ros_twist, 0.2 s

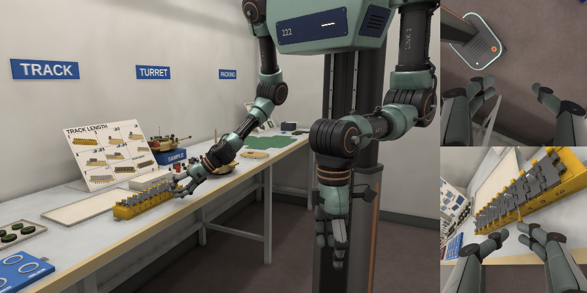R 332 -424 52, 65 -46 -60, -74 -19 -65, 13, tips 0 -16 145, 12 14 146, -12 15 146. L 333 236 102, -4 0 -100, 65 76 -2, 62, tips 0 40 146, 12 -39 147, -12 -39 147. Base. Camera 861 568 441, -59 -78 -20, -80 61 -3

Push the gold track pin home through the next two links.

right_twist: {linear: {x: 0.012, y: -0.032, z: 0.004}, angular: {x: 0.00, y: 0.00, z: 0.00}}
right_gripper: {position: 0.014}
right_thumb: {thumb_x: 0.000, thumb_y: 0.000, thumb_z: 0.000}
right_index: {index_x: 0.000, index_y: 0.000, index_z: 0.000}
right_middle: {middle_x: 0.000, middle_y: 0.000, middle_z: 0.000}
left_twist: {linear: {x: -0.001, y: 0.003, z: 0.000}, angular: {x: 0.00, y: 0.00, z: 0.00}}
left_gripper: {position: 0.061}
left_thumb: {thumb_x: 0.000, thumb_y: 0.000, thumb_z: 0.000}
left_index: {index_x: 0.000, index_y: 0.000, index_z: 0.000}
left_middle: {middle_x: 0.000, middle_y: 0.000, middle_z: 0.000}
cmd_vel: {linear: {x: 0.000, y: 0.002}, angular: {z: 0.00}}
